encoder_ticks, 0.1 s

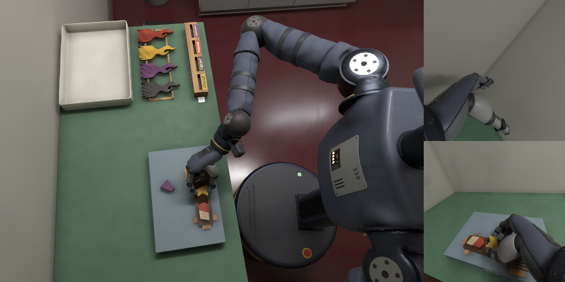R joints 66 42 -85 125 33 -48 104, 453 26 76, -9 67 -74, 99 13 0, 15, tips 15 25 124, 16 66 125, 6 45 62, -10 43 56, -22 42 51. L joints 28 31 9 143 7 -92 102, 509 341 348, 93 -30 -19, -32 -94 -8, 96, tips 15 12 123, 21 -106 124, 4 -106 125, -13 -107 122, -28 -104 102. Torso joints 636. Base. Camera 477 187 906, -6 -35 -93, -100 -1 7
2799,2531,1078,3473,2420,1506,3226,15,15,25,124,16,66,125,6,45,62,-10,43,56,-22,42,51,2361,2404,2152,3680,2126,1001,3209,96,15,12,123,21,-106,124,4,-106,125,-13,-107,122,-28,-104,102,636,0,0,2048

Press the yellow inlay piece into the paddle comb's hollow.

2763,2520,1082,3473,2350,1509,3242,0,17,42,120,18,50,120,6,45,63,-10,43,56,-21,41,52,2361,2404,2152,3680,2126,1001,3208,96,15,12,123,21,-106,124,4,-106,125,-13,-107,122,-28,-104,102,636,0,0,2048
